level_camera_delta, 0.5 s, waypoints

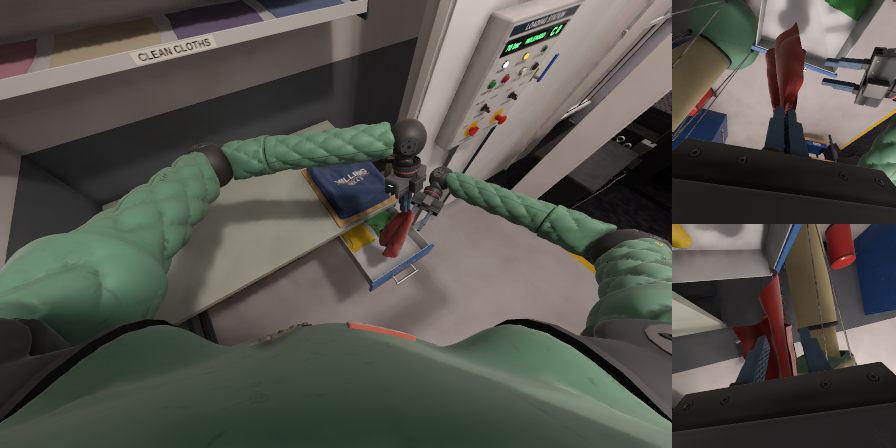R 291 726 440, -53 41 -75, 82 0 -58, 40. L 204 542 391, 19 95 -25, 80 0 60, 3. Base. Head 0 58. Camera 1666, 0 85 52, 100 0 0

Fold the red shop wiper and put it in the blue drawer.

R494499496498494501500 L500500500500500500501 B500500500 E500499
